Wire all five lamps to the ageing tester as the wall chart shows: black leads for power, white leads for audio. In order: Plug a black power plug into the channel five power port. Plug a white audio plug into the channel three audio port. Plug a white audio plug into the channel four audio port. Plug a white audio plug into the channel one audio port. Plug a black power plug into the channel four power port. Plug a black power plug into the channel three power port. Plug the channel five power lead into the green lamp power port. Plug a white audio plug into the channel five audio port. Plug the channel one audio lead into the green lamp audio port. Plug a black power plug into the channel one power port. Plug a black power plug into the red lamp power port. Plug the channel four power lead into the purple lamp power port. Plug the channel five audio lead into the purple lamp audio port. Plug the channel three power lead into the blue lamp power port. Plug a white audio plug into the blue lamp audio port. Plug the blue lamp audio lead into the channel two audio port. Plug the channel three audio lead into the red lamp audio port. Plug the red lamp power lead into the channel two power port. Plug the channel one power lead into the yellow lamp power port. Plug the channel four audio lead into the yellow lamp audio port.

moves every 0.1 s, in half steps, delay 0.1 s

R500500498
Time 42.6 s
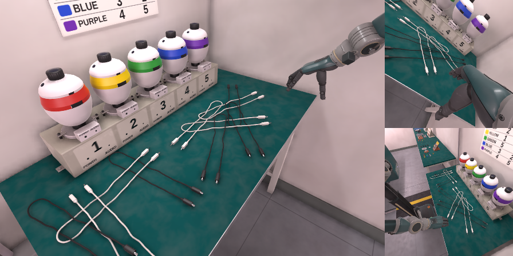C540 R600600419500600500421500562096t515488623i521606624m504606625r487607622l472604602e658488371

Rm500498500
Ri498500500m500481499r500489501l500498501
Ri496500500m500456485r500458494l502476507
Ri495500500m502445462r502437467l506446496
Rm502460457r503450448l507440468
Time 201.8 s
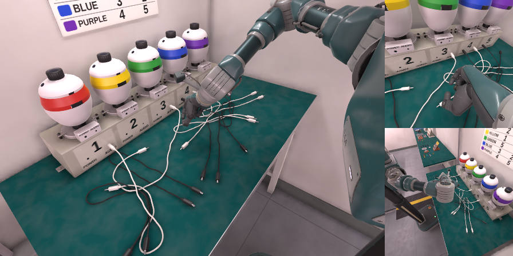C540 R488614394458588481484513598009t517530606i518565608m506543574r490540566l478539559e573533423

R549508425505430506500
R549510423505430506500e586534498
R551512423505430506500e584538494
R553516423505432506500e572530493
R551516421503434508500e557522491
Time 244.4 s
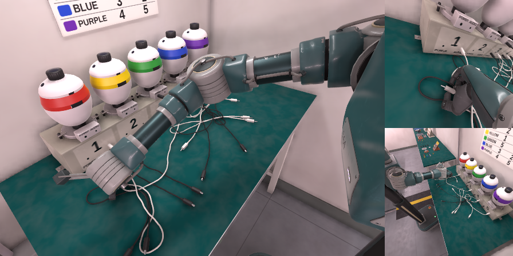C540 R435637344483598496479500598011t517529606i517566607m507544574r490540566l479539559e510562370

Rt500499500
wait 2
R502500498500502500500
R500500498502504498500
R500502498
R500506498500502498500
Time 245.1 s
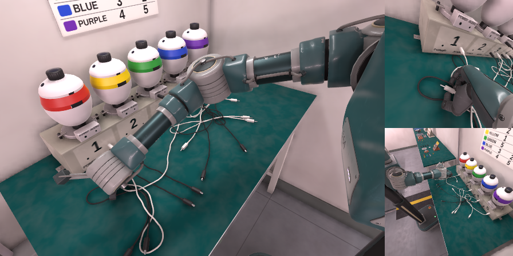C540 R435637345484599497480500598011t517528606i517566608m507544574r490540567l479539559e509562369

R500510500
R500510500
R502500498
R500498498
hold
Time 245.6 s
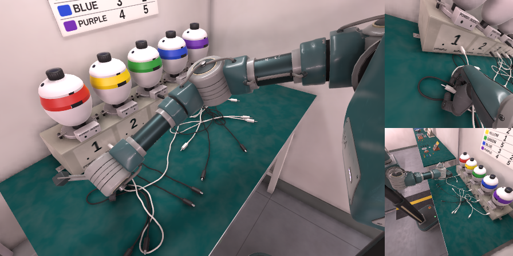C540 R435638344484599497481500598012t517528606i518566608m507544574r490540567l479539559e509562369

hold
hold
Rt501500501
Ri500499500
Rt501505500i501495500
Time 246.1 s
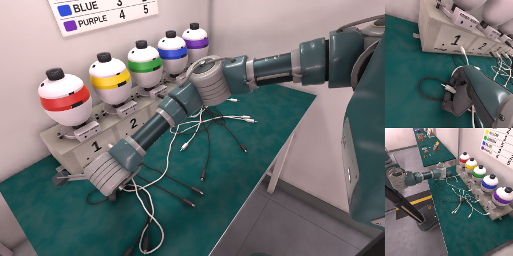C540 R435638344484599497481500598012t517528606i517566608m507544574r490540567l479539559e509562369

hold
Ri500495500
Ri500495500
Rt500502500i501494500
R502500498t500502500i501494499
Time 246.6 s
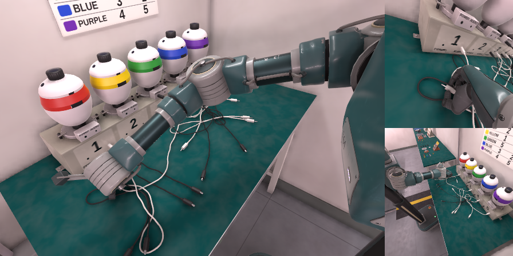C540 R435638345484599497481500598004t518533606i518561609m507544574r490540567l479539559e509562369

Ri501494499
Rt500501499i500497498r500500499
Rt500506497i501492496m500500498r500500497l500501498
Rt501511494i502489493m500500497l501500497
R502492496t501511494i502488493m500500497r500500497l501501497
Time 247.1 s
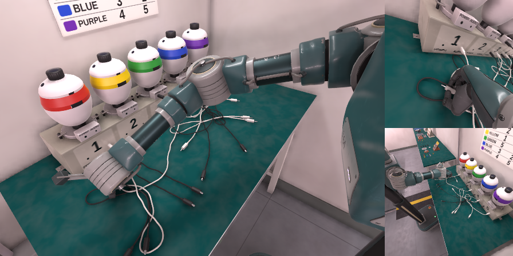C540 R435638345484599497481500598001t518534606i518557608m507544573r490540565l479539559e509562369

R502478496t501511495m500500497r500500497l501501498
R500456498m500500497r500500497l500500498
R500436500i495490494m500500497r500500497l500500498
R500442500t503511494i494492495m500500497r500500497l500500498
R502468498
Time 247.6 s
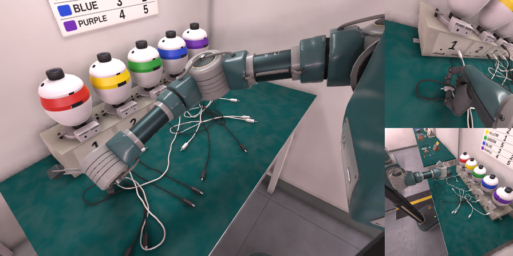C540 R435631344484599497481500598000t515535606i526553607m507544568r490540561l479540555e509558371

Rt503512494i497489494m500500497r500501497l500501498
hold
hold
Rt503512494i502487492m500501498r499501499l500501499
hold
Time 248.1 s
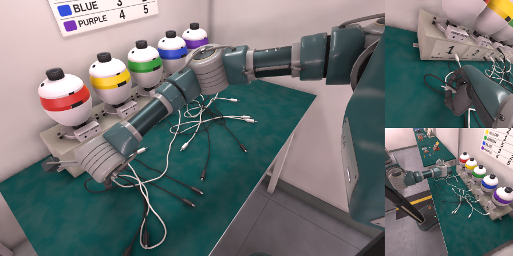C540 R435627344484599497481500598000t516536606i520555609m507544564r490541557l478541552e509556372

hold
R502500498r500502499
hold
hold
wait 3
R501498494
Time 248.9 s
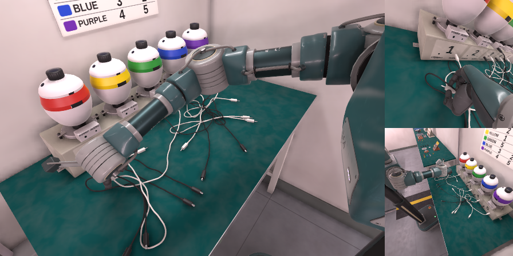C540 R435627344484599497481500598000t516536606i519555608m507545563r490543556l478542551e509556372

R504490474
R505484447
R506490411e485520445
R508506389e485538423
R508528393e486544415
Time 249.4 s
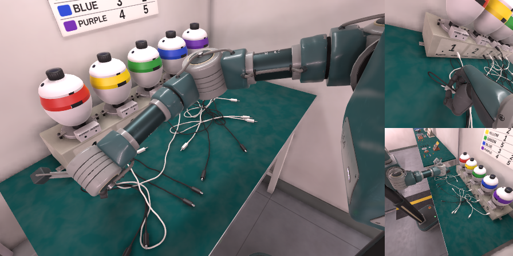C540 R435625333484599496481501598000t516535606i519555608m507545563r490543556l478542551e507556367

R506540419e491538425
R504546455e501538450
R502542482e509538471
R502526498e507526487
Re504512496
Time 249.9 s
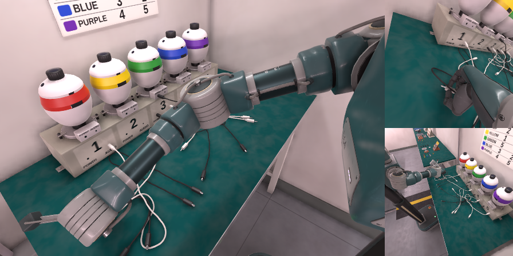C540 R436635319485599497481500598000t516535606i519555608m507545563r490543556l478542551e506566352

hold
hold
hold
hold
hold
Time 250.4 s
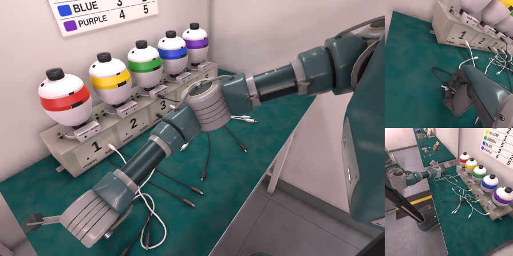C540 R436635319485599497481500598000t516535606i519555608m507545563r490543556l478542551e507568352

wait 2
R502502500
R502506500
R502510500
R502512500
R502512500
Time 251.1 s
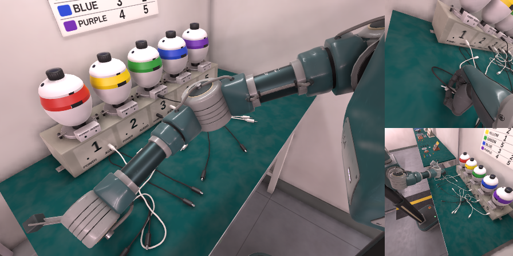C540 R436636319485599497481500598000t516535606i519555608m507545563r490543556l478542551e507568351

hold
R500502498
Rt502508497i502493495m500500502r500499501l500500501
Rt501497500i500506498m500499506r500498504
Rt500487500i498516499m500499510r500499506l501498504
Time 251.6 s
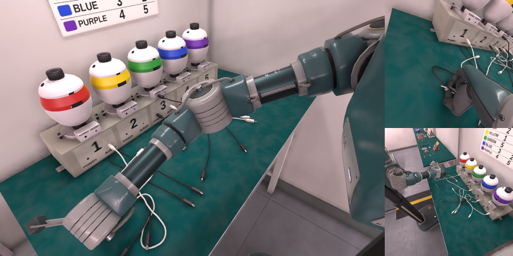C540 R436638319485599497481500598000t516535606i519555608m507545563r490543556l478542551e507569351

Rt500486501i497518500m500499508r500498508l501498507
Rt500487502i498514501m499500505l501498506
Rt500491501i499505500
Rt500494500m500500501r500500502l500500502
Rt500496499i500499500r500500501
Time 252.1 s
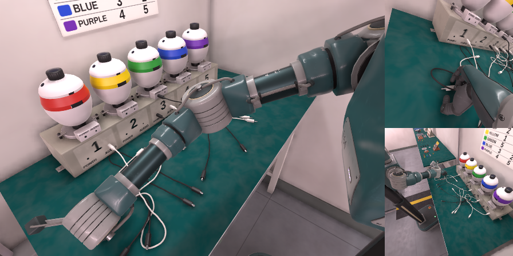C540 R436638319484599497481500598024t517520607i516575608m506544574r490540565l479539559e507569351

Rt501497499
Rt501498500
Rt501499500
hold
Rt501500500
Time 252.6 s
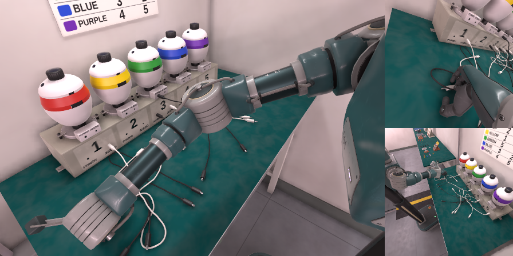C540 R436638319485599496481501598026t517517606i516574608m506544574r490540566l478539560e507569351

R502490498t500504500i501495500
R502472498t499505500
R500464500i500495500
Rt500503500i500497500
R502494500i500498500
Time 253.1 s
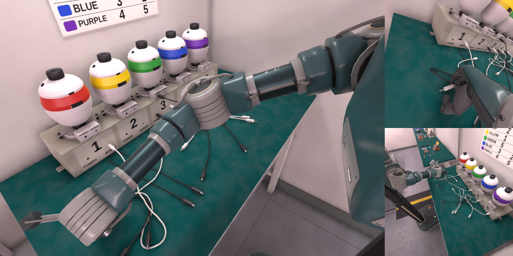C540 R436633319484599497481500598019t516522606i517568608m506544574r490540566l478539560e506567352

Rt500503500
Rt500504500
Rt500501499i500498499
R502494500t500501500i500498500
R502476500500498502500
R502458502498492504500t501505499i501495499m500500498r500500498l500500498
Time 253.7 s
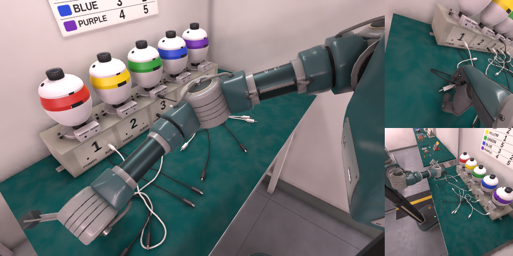C540 R436633319484599497481500598014t517526606i517566607m506544574r490540566l478539560e506567352

R503458506497472510500t500501500i500499500m499500500r500501500l501500500
R505472510494452517500t501504499i501496499m500500499r500500499l501500499
R505490514490440521500t500500501i499503501m500500501r500500501l500500501
R505504516488436523500m500500501
R505514514486436521500e551506598
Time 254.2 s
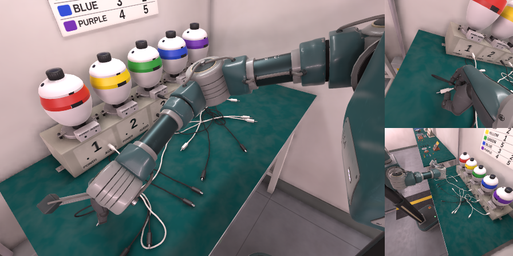C540 R436626320475596485450501587009t517529606i518564608m506543573r490540566l479539559e509562368

R505518508484440518500t500499500
R502520504483448514500
R500520502485458511500
R500524500491474507500i500499499
R500528500494486505500
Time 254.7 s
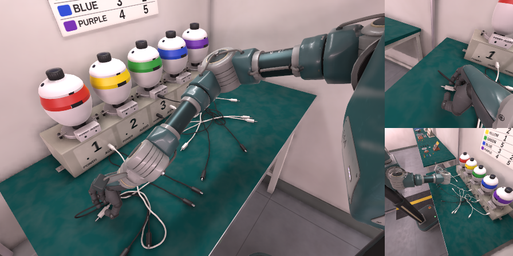C540 R436630322475589462417500556012t517528606i517567608m506543574r490540566l478539560e520563387

R502520498
hold
Ri500499500m500500501
R500500498
R500500498m500501501
R497494506
R490482521502502500500
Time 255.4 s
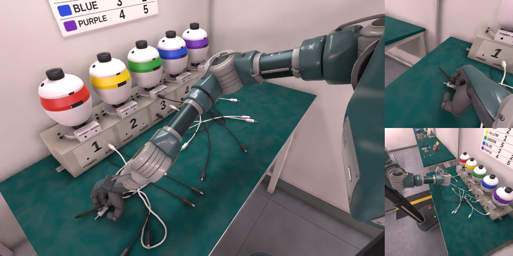C540 R436633322475588460415500553011t517528606i517566608m506543574r490540566l478539560e522565388

R487486529502504500500
R488504525
R493516515
hold
R500502500
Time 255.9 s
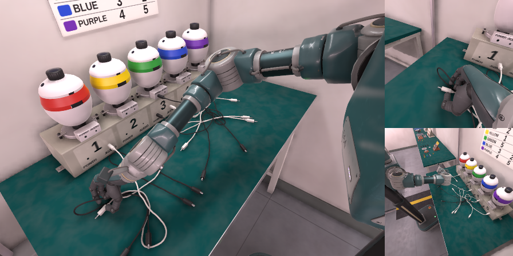C540 R434633327475588461416500555012t517528606i517566608m506544575r490540566l478539560e522564389

Rm500499500
hold
hold
R502500500502502498500
R500500500506502495500
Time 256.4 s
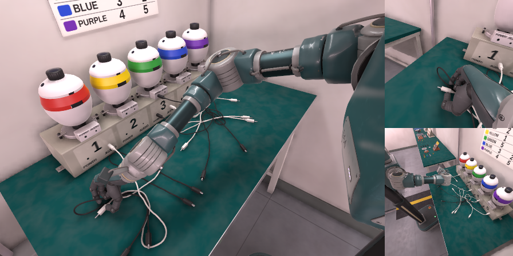C540 R434633328474588461416500555011t517528606i517565608m506543574r490540566l478539560e522564389

R500504500m500501500
R500508498
R502512498
R502512496
R502512496
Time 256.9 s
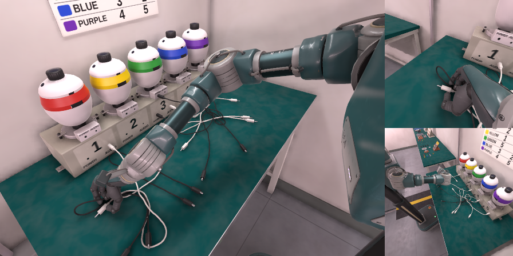C540 R434635328476590463417500555011t517528606i517565608m506544574r490540566l478539560e521564388

R502512498
R500512498
R502512498
R502510498
R500500498i500501501
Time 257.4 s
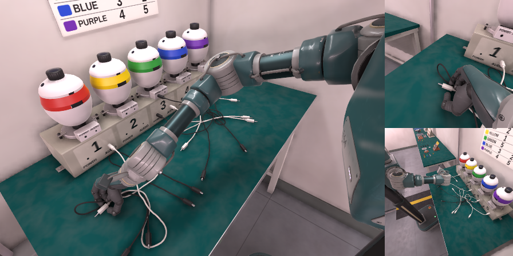C540 R433637328476590463417500555011t517528606i518565607m506544574r490540566l478539560e522566387

R502498498
hold
hold
Ri499501501m500499501
hold
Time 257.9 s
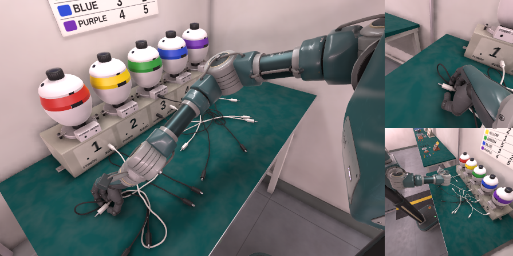C540 R434637328476590463417500555011t517528606i518565607m506544574r490540566l478539560e522566387

Rt500503500i500497501
Rt500505500i500495500m500501500
Ri501495500
Rt500503500i501494500
Ri500499500
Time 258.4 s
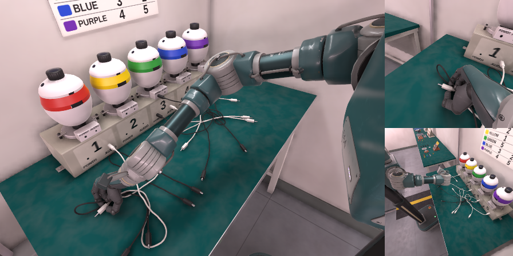C540 R433637328476590463417500555006t517532607i518563608m506543574r490540566l478539560e522566387

Rt500502500
Rt500502500i500501499
Rt500503500
hold
Rt500502500
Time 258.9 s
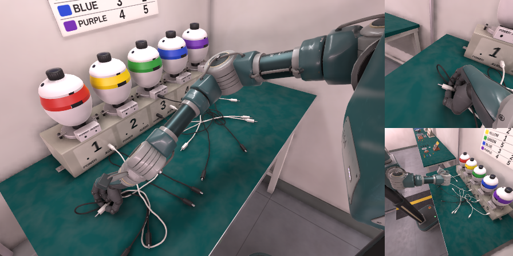C540 R433637328476590463417500555003t517535607i518563608m506544574r490540566l478539560e522566387

hold
Rt500501500
hold
Rt500501499
hold
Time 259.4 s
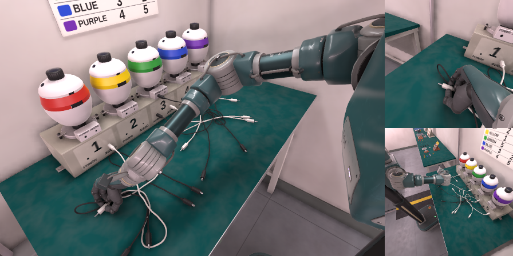C540 R434637328476590463417500555001t517537607i518563608m506544574r490540566l478539560e522566387

Rt500501500
Rt500501500
hold
Rt500498500
Rt500499499i500497499m500500499r500500499l501500499
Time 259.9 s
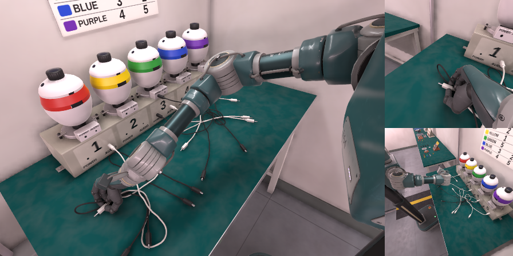C540 R434637328476590463417500555000t518538606i518563608m506544574r490540566l478539560e522566387

Rt501504497i501493497m500500497r500500497l501500497
Rt501509494i501490495m500500497
R502500496t501509495i501490495m500500497r500500497l500500497
Ri502491496m500500497r500500497l500500498
R502496496t501507496i501493497m500500497r500500497l501500498
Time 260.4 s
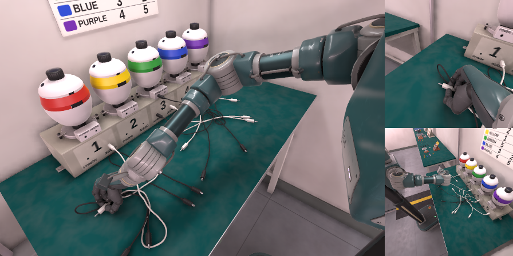C540 R434637328476590463417500555000t518538605i518560606m506544570r490540563l479539556e522566387

R502484498t501504498i501496499m500500497r500500497l501501498
R500466498t500503498m500500497r500500497l500501498
R500444498m500500497l500500498
R500436498m500500497r500501498l500500498
R502456498m500500497r500501498l500501498
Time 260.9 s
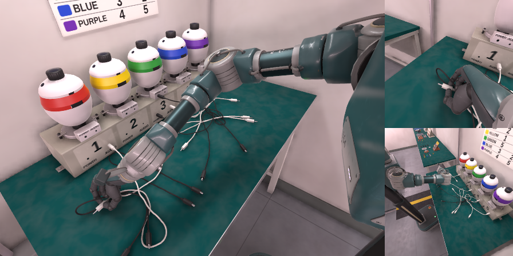C540 R434631328476590463417500555000t518538606i519560607m506544566r490540559l479540553e521563389

R502482498
hold
Rt500505498i500496498m500501499r499501499l500501499
R500500498t501505498
Ri501495498r500502499
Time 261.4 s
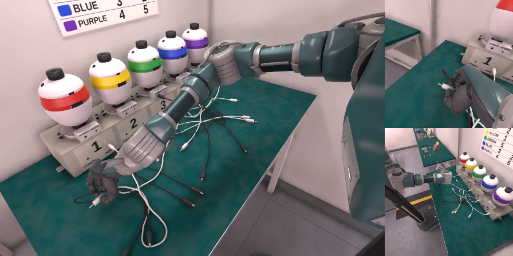C540 R434626328476590463417500555000t517538605i519560607m506544563r490541557l478541551e521559390

R504486504t502510495i502491496m500500501r500501500l500500501
R511466515t502513492i503488493
R526454542500508498500t502514492i502487493
R547458572498520496500
R561468595495532494500m500500499l501500499
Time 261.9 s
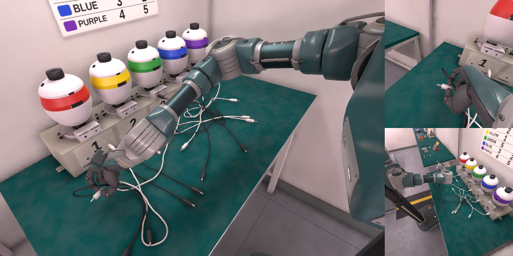C540 R436621332476590464418501557000t518538606i521559607m506545563r490543556l478542552e523556394

R566476602493542493500t502517489i503484490r500501499
R563480599491548493500t503519487i504482489
R561482597491554493500t503521485i504480487
R561484595491556493500t503523483i504478485
R561486593489558493500t504524483e551490531
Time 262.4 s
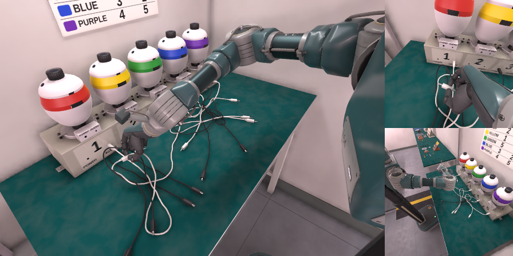C540 R451614357467589468443508582000t518538606i518559608m506545562r490543556l478542551e539553408

R561488591487560493500e551488529
R559486591487562495500t504524482i505478484
R559486589488562497500
R557488589488560499500
R557486591488560499500
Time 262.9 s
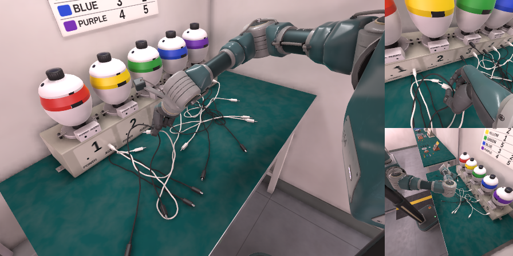C540 R465611381457588478491520598000t518538607i518559608m506545562r490543556l478542551e553551416

R557486593488560501500t504523484i505479486
R557486593488558503500t503519487i504482489m500501499r500501499l500500499
R555488597488556503500t502515491i503486492m500501498l499501499
R552488600490552505500t501513493i502488494m500501499
R544490602492548505500t501513492
